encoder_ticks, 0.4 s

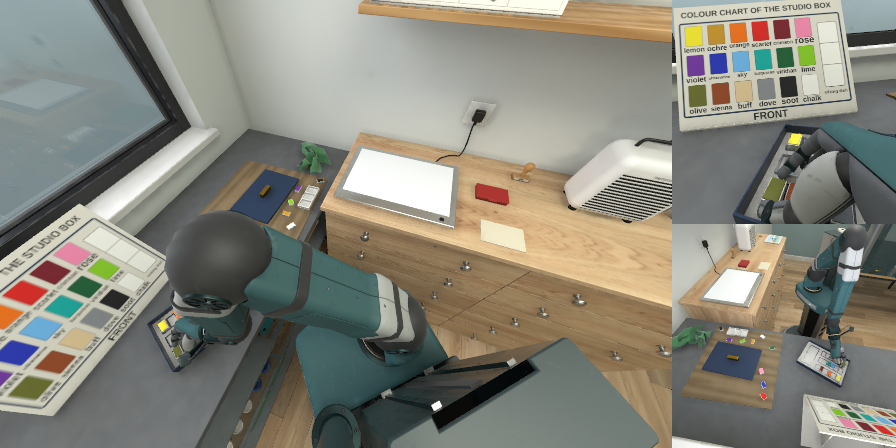R joints -67 37 131 -43 59, 239 507 26, -28 65 -71, 92 40 0, 18, tips 17 25 124, 15 71 126, 7 44 67. Torso joints 568. Base. Camera 8 146 710, 54 -22 -81, -37 -93 0
1289,2465,3537,1558,2722,18,17,25,124,15,71,126,7,44,67,568,0,0,2048

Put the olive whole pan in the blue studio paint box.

1274,2377,3525,1770,2710,25,16,18,125,15,71,126,7,44,67,568,0,0,2048
